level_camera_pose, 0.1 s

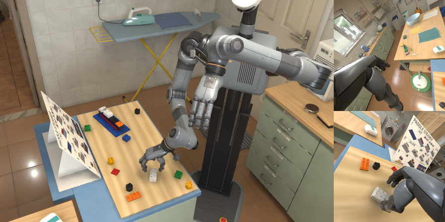R -7 1127 1005, 0 100 -1, -100 0 5, 52, tips 17 13 123, 27 81 124, 6 81 124, -13 40 66. L 140 654 826, 0 100 0, 35 0 94, 96, tips 17 13 122, 29 -106 123, 6 -107 125, -18 -107 121. Camera 1191, 3 62 79, 100 -5 0
R498782501500600499400500505052t500500500i500500500m500500500r500500500 L535663456500600500535500594096t500500500i500500500m500500500r500500500

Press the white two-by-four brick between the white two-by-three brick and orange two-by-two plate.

R498782501500600499400500504052
